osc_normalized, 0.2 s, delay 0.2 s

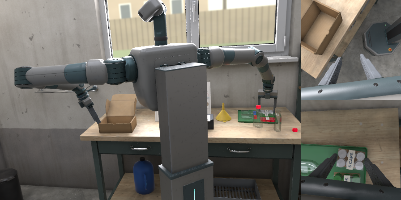R 249 -963 29, 14 -15 -98, -75 -66 -1, 91. L 484 264 161, 1 -34 -94, -100 -3 0, 60. Base. Camera -1075 592 690, 88 -40 -26, -43 -90 -8

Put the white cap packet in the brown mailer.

[-0.016, 0.022, 0.118, 0.000, 0.000, 0.000, -0.25, 0.002, -0.001, -0.001, 0.000, 0.000, 0.000, 0.06, 0.000, 0.000, 0.000]
